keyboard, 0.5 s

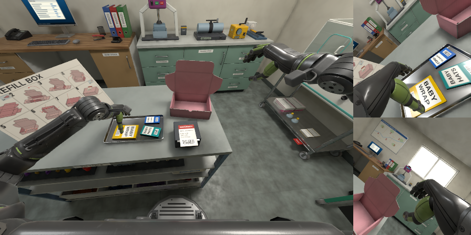R 266 204 414, -22 76 61, -25 -65 72, 52, tips 15 13 124, 21 81 125, 4 80 125, -12 81 122, -28 83 109. L -263 463 377, 0 100 -1, 3 -1 -100, 96, tips 15 11 123, 21 -104 125, 4 -105 125, -12 -105 122, -28 -103 103. Base. Head 0 49. Camera 1386, 0 75 66, 100 0 0

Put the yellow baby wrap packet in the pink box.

R> x1 L> f39 s17 thumb 1 -1 0 middle 0 1 0
